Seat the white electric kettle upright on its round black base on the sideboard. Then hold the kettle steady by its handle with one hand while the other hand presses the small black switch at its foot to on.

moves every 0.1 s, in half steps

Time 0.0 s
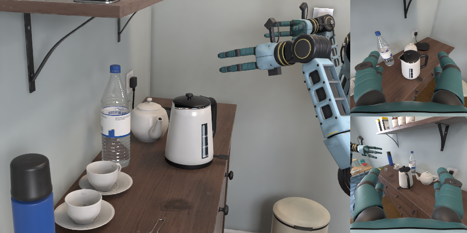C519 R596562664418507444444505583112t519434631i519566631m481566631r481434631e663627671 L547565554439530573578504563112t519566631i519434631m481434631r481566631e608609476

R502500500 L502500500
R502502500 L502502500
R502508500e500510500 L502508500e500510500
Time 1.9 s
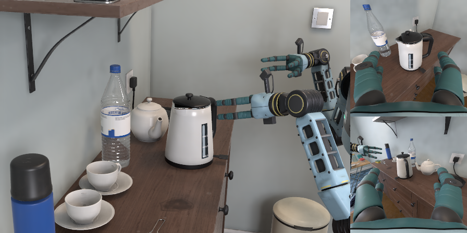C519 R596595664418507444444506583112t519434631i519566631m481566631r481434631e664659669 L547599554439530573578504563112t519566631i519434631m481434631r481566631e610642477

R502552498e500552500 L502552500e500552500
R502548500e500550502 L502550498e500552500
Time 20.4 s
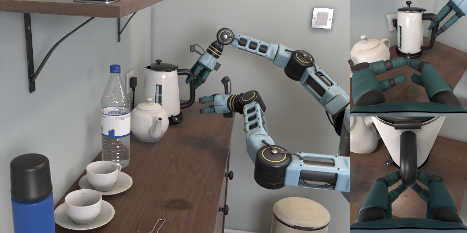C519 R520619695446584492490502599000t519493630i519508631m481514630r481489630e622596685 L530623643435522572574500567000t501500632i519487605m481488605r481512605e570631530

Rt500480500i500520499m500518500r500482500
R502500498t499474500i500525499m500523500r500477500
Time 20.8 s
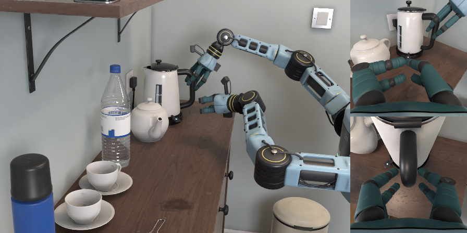C519 R520620695446584492490502599043t519470630i519529630m481532630r481470631e623596685 L530623643435523572574500567000t501500632i519487605m481488605r481512605e570631530

Rt500501501i500500501m500497501
hold
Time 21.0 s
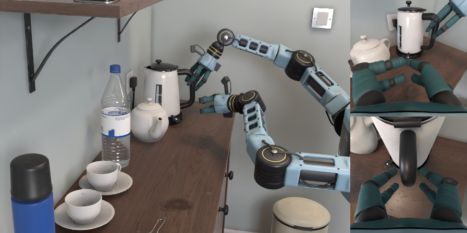C519 R520620695445583492490502599043t519470631i519530631m481531631r481470631e623596685 L530623643435523572574500567000t501500632i519487605m481488605r481512605e570631530

hold
R504496498
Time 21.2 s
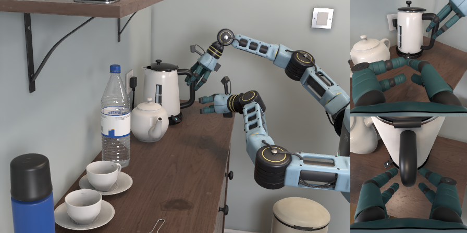C519 R520620695445583492490502599042t519471631i519529631m481530631r481471631e623596685 L530623643435523572574500567000t501500632i519487605m481488605r481512605e570631530

R512482499m500499500
R526466501
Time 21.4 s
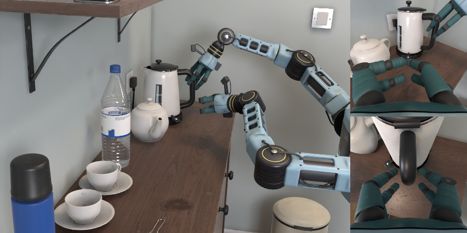C519 R521618695445583492490502599042t519471631i519529631m481529631r481471631e623596686 L530623644435523572574500567000t501500632i519487605m481488605r481512605e570631530

R546448502
R566440505e545490518
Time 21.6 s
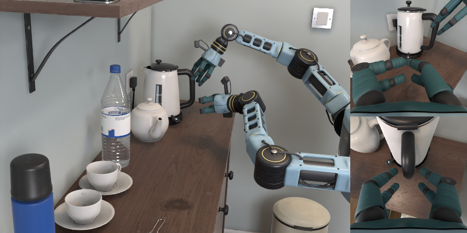C519 R525614695445583492490502599042t519471631i519529631m481529631r481471631e626594686 L530623643435523573574500567000t501500632i519487605m481488605r481512605e570631530

R584444508
R596454509
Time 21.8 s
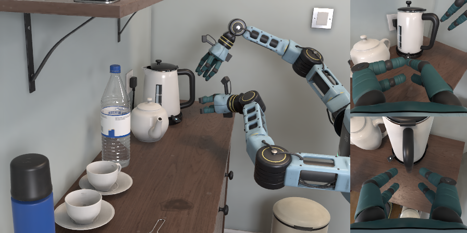C519 R533609696445583492490502599042t519471631i519529631m481529631r481471631e631594689 L530623643435523573574500567000t501500632i519487605m481488605r481512605e570631530

R590466509
R576476506
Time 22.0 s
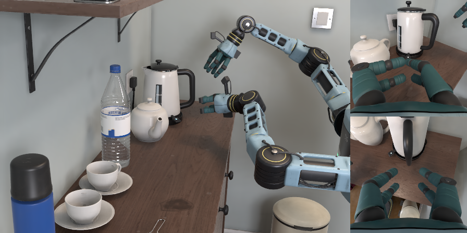C519 R541606697445583493490502599042t519471631i519529631m481529631r481471631e638594692 L530623644435522573574500567000t501500632i519487605m481488605r481512605e570631530

R548488503
R524494499
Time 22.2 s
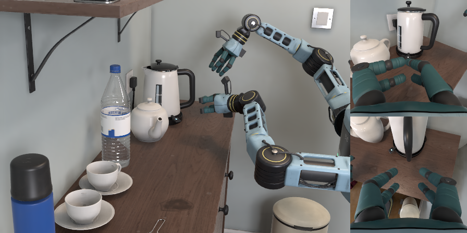C519 R544605698445583492490502599042t519471631i519529631m481529631r481471631e642594694 L530623643435522573574500567000t501500632i519487605m481488605r481512605e570631530

hold
hold
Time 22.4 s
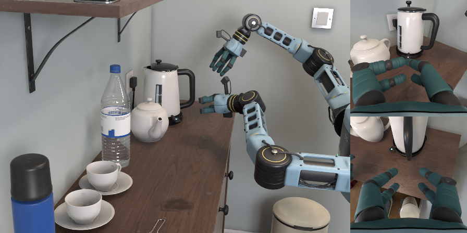C519 R545605698445583492490502599042t519471631i519529631m481529631r481471631e642594694 L530623643435523572574500567000t501500632i519487605m481488605r481512605e570631530

hold
hold
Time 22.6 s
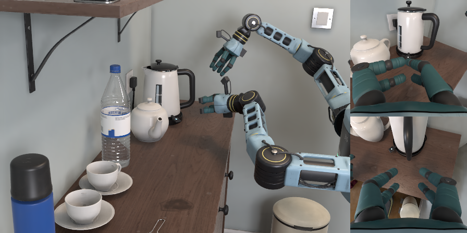C519 R545605698445583492489502599042t519471631i519529631m481529631r481471631e642594694 L530623643435523572574500567000t501500632i519487605m481488605r481512605e570631530

hold
hold
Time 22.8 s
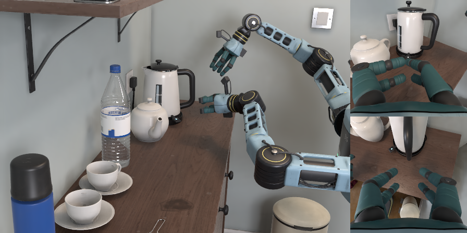C519 R545605698445583492489502599042t519471631i519529631m481529631r481471631e642594694 L530623643435523572574500567000t501500632i519487605m481488605r481512605e570631530

R502498496
hold
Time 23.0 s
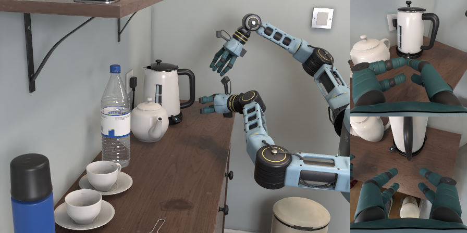C519 R545605698445583492489502599042t519471631i519529631m481529631r481471631e642594694 L530623643435523572574500567000t501500632i519487605m481488605r481512605e570631530

hold
hold
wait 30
done
